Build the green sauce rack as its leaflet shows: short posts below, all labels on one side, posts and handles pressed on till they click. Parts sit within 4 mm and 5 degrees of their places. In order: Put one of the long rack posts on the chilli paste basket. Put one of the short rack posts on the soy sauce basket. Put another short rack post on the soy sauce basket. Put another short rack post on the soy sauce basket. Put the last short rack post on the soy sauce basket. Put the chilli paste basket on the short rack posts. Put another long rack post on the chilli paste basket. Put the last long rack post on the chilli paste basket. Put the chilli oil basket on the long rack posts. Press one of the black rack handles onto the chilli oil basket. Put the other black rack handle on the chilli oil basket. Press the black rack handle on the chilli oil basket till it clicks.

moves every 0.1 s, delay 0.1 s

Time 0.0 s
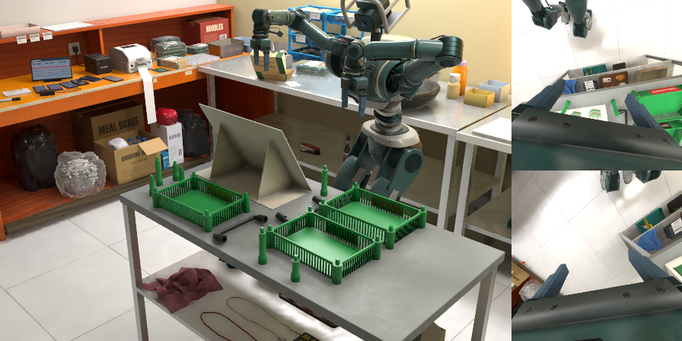C524 R505651880501600499534499406110e546609941 L584659743501600499535499406110e654601718

hold
R500497500 L500497500
R500491500e500491500 L500491500e500491500
R500483500e500482500 L500483500e500482500
R500476500e500477500 L500476500e500477500
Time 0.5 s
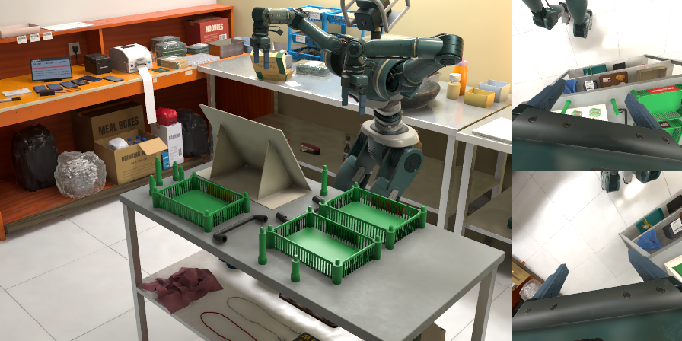C524 R505646880501600499534499406110e546605941 L584653743501600500535499406110e654597718

R500473500e500477499 L500473500e500477501
R500475500e500478499 L500475500e500478501
R500479500e500479500 L500480500e500479500
R500481500e500480501 L500482500e500479500
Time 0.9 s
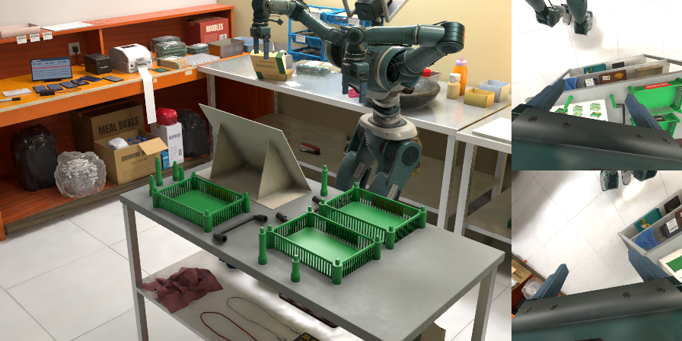C524 R505636880501600499534499406110e546595941 L584644743500600500535499406110e654587719

R500485500e500481501 L500485500e499481499
Re500488501 L500492500e499488498
R500499500
hold
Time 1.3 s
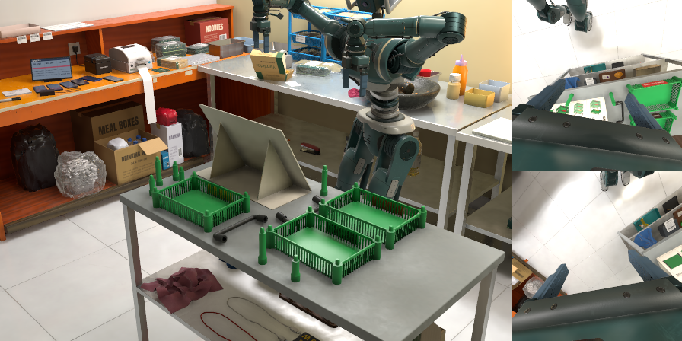C524 R505633880501600499534499406110e546590941 L584640743501600500535499406110e654582718

hold
hold
hold
L500499499
L501500498500499500500
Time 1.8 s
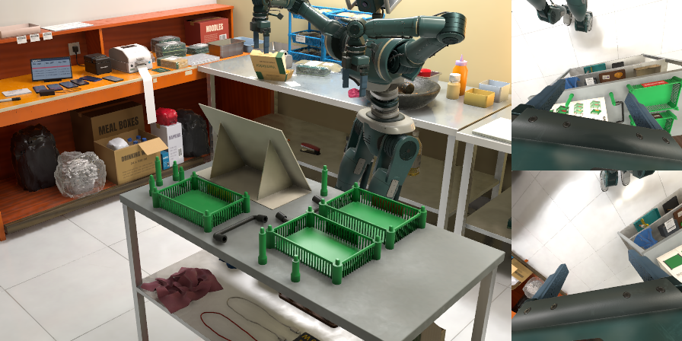C524 R505632880501600499534499406110e546590941 L584640743501600499535499406110e654582718

L502500495501497501500
L502501493501496502500e508507499
L503501491501495502500e510507500
L504502489501494502500e511510499
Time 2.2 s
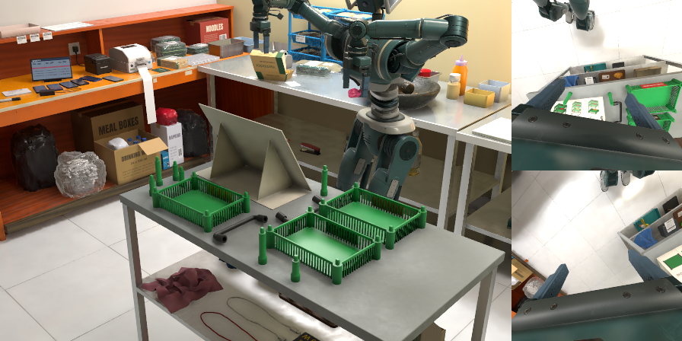C524 R505632880501600499534499406110e546590941 L585641740498600501540501408110e657585718

L504502487502493502500e512514497
L504504487503492502500e512517496
L504506487503492503500e512520496
L504508488504492503500e512523495
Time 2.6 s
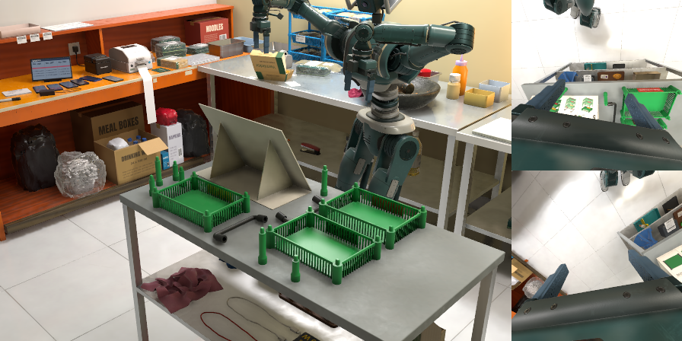C524 R505632880501600499534499406110e546590941 L587643734494600505551508414110e663592716

L503509489504492502500e509524494
R500500500 L501511490505493501500e506526493
L499512492505494501500e503527493
L497513494505495501500e500529492
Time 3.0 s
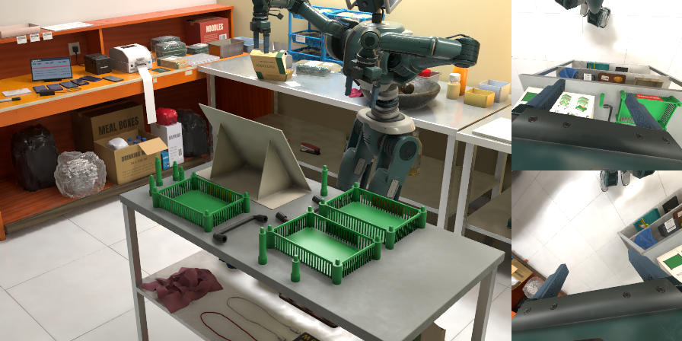C524 R505632880501600499534499406110e546590941 L587647731491599511558514420110e666603713

L495514496504496501500e496528492
L493514499503498501500e492526492
L491514501503499500500e488523492
L489513503502500499500e484520491
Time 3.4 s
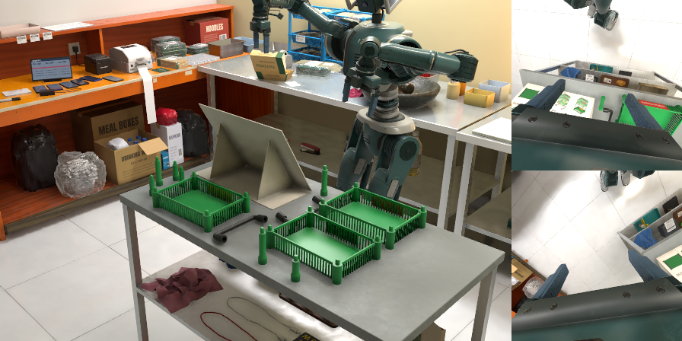C524 R505632880501600499534499406110e546590941 L584653730489598516561520423110e663614710

L487513504501500498500e481519491
L486510505500501498500
L487509505499502498500e478513493
Re501498500 L487507504497503498500e479507494
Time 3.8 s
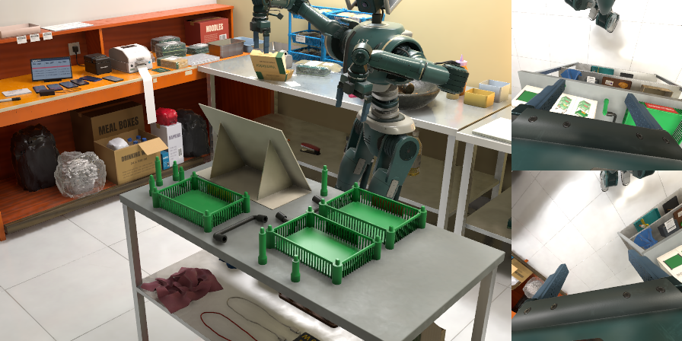C524 R505632880501600499534499406110e546590941 L579658732492598517560518422110e654621706

L487506504496503498500e478503494
Re501499500 L486504503495503498500e477499495
L488503502495503497500e479498496
Re501499500 L491502501494502498500e483496497
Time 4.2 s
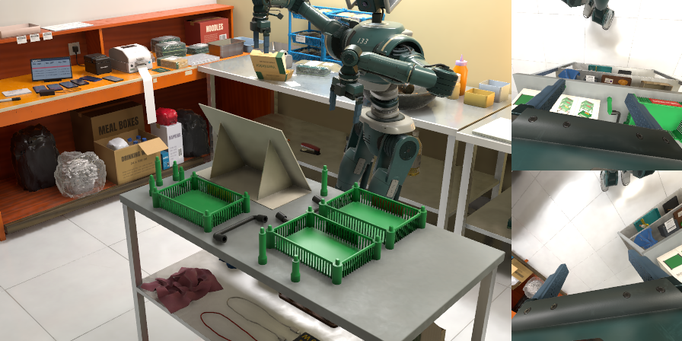C524 R505632880501600499534499406110e546589941 L573660733497599510557510418110e645622704

Re499503500 L492501501494502498500e485494498
L493500500495501499500e487495499
L494499499496501499500e489495500
L496500499496501499500e491495500
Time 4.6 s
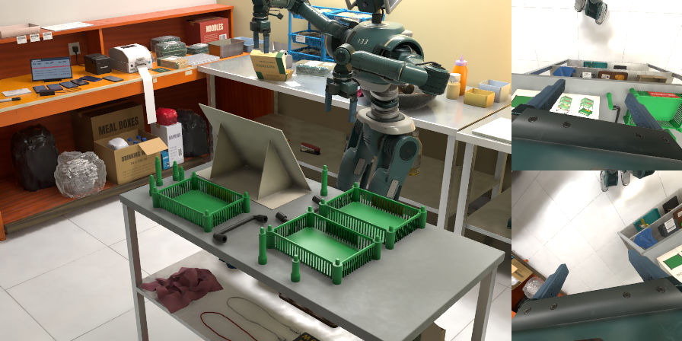C524 R505632880501600499534499406110e546590941 L570660733499600503556503417110e639620704

L497500499497501499500e494495500
L498500500
L499499500499500500500
hold
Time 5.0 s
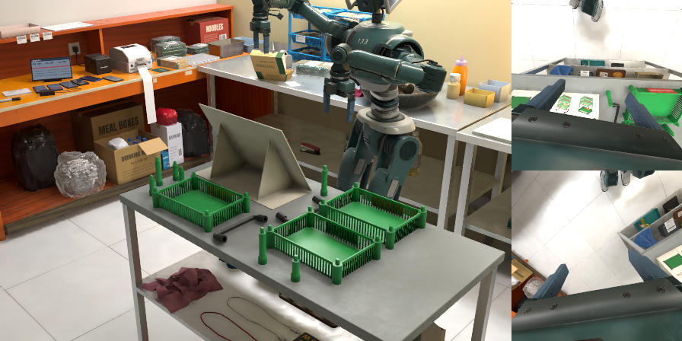C524 R505632880501600499534499406110e546590941 L569660733500600500555500417110e637618704

hold
R500492494500504501460
R499487485499510502460
R499495471498518504460
